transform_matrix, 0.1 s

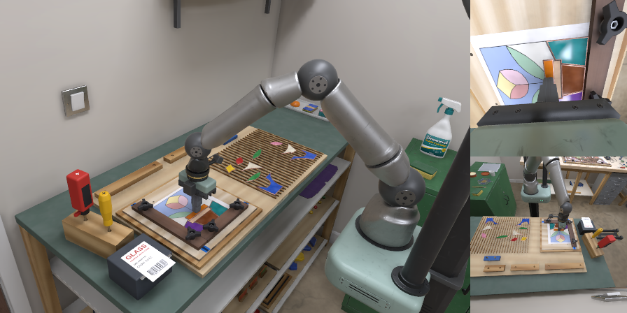R 538 267 52, 0 0 -100, -100 0 0, 0. Base. Camera -21 929 762, 47 -72 -51, -80 -59 8
matrix: 0.001 -1.000 -0.003 0.538 -1.000 -0.001 -0.003 0.267 0.003 0.003 -1.000 0.052; gripper: 0.000
base: 0.000 0.000 0.000

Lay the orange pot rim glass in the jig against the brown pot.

matrix: 0.001 -1.000 -0.003 0.537 -1.000 -0.001 -0.004 0.269 0.004 0.003 -1.000 0.048
